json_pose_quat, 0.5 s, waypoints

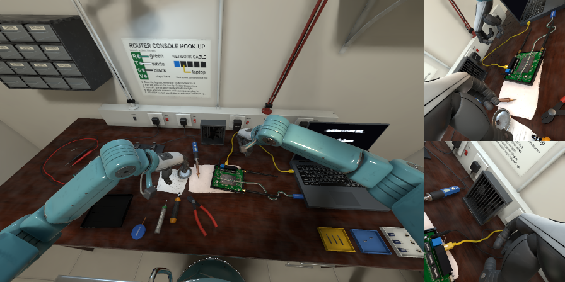R 554 -103 863, -1 -1 -100, 95 32 -1, 10, tips 17 29 106, 18 65 108, 7 43 74. L 412 143 873, 0 0 -100, -81 59 0, 49, tips 13 -14 126, 21 -77 126, 4 -78 125. Base. Head 3 47. Camera 163 5 1324, 68 4 -73, 6 -100 0
{"right": {"position": [0.554, -0.103, 0.863], "rotation": [0.000, -0.583, -0.812, 0.008], "gripper": 0.010, "thumb": [0.017, 0.029, 0.106], "index": [0.018, 0.065, 0.108], "middle": [0.007, 0.043, 0.074]}, "left": {"position": [0.412, 0.143, 0.873], "rotation": [0.002, -0.451, 0.892, -0.001], "gripper": 0.049, "thumb": [0.013, -0.014, 0.126], "index": [0.021, -0.077, 0.126], "middle": [0.004, -0.078, 0.125]}, "base": [0.000, 0.000, 0.000], "head": [0.060, 0.815]}

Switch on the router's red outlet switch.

{"right": {"position": [0.554, -0.109, 0.865], "rotation": [-0.001, -0.609, -0.793, 0.000], "thumb": [0.017, 0.028, 0.106], "middle": [0.006, 0.043, 0.073]}, "left": {"position": [0.422, 0.198, 0.893], "rotation": [-0.001, -0.638, 0.770, 0.000], "thumb": [0.013, -0.013, 0.126]}, "head": [0.058, 0.815]}
